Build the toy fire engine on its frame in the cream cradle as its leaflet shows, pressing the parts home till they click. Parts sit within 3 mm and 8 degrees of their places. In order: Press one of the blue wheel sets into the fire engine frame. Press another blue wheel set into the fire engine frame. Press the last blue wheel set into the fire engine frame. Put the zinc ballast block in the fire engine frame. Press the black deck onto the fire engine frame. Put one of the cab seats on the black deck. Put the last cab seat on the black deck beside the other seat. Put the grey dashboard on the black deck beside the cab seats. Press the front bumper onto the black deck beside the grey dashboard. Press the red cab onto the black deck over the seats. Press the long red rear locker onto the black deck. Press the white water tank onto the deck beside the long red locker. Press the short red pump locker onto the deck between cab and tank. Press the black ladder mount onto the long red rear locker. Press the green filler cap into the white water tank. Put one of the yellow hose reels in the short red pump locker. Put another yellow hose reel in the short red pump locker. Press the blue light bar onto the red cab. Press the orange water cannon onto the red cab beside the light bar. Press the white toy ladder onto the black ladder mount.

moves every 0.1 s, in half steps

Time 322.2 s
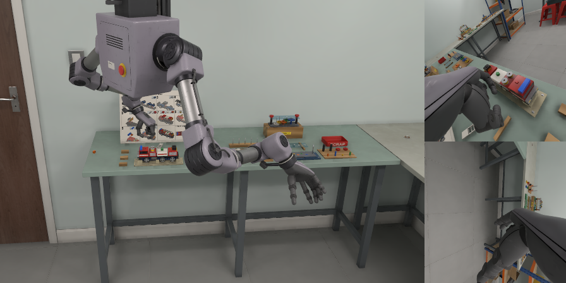C523 R584687559519576438574530560096t515488623i526605624m505606625r484606622l460602603e497629523 L420708745493599488405497531012t515473608i523435610m505456574r489460566l473463560e354617713

hold
hold
B500500501
B500500508
B500500521
B501500536
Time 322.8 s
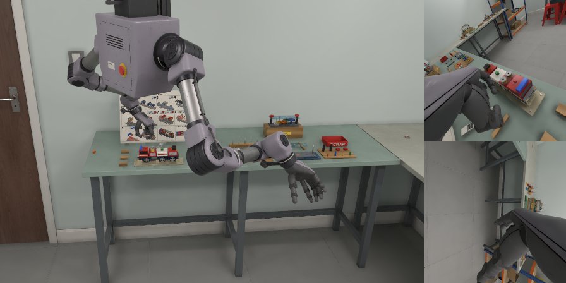C523 R586687563521576439572530562096t515488623i526605624m505606625r484606622l460602603e499629524 L417708745493599488404497528012t515473608i523435610m505456574r489460566l473463560e351617710

B501500550
B501501561
B501501569
B501501574
B500500572
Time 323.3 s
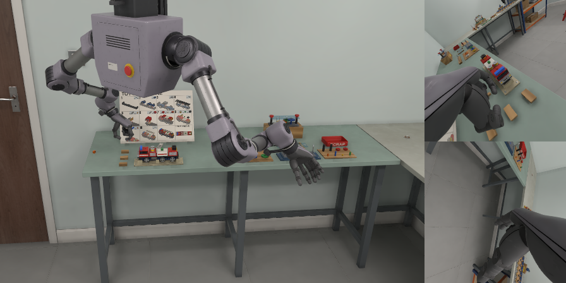C523 R594687599534576445557530577096t515488623i526605624m505606625r484606622l460602603e519630542 L389708738496599487400497506012t515473608i523435610m505456574r489460566l473463560e333616690

B500500571
B501501564
B501501554
B500500543
B500500528
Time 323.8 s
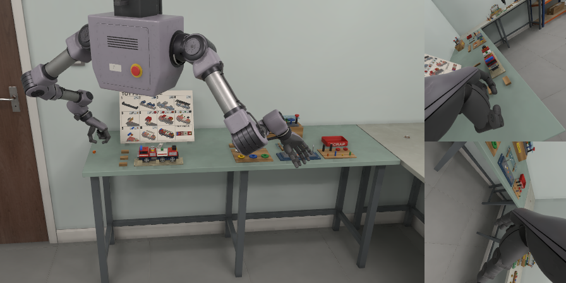C523 R595687635546576454538530587096t515488623i526605624m505606625r484606622l460602603e534630562 L364708725499599487401497484012t515473608i523435610m505456574r489460566l473463560e320617665

B500500513
hold
hold
hold
hold
